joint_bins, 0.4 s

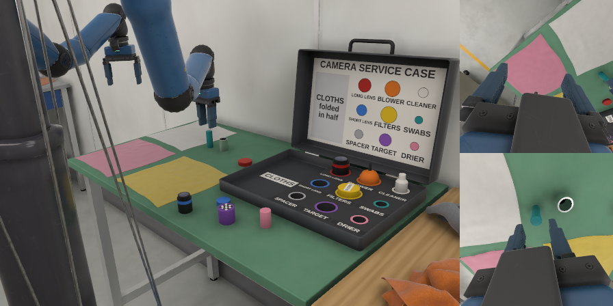R joints 5 18 87 0 -105 38, 545 -259 91, 0 0 -100, -68 -73 0, 42. L joints -18 42 74 0 -115 18, 623 38 231, 0 0 -100, 0 -100 0, 94. Torso joints 736. Base. Camera -799 -476 498, 93 10 -36, 9 -99 -6

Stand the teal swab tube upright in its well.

128 128 123 128 132 128 106 128 128 127 128 128 128 255 128 128 128 128
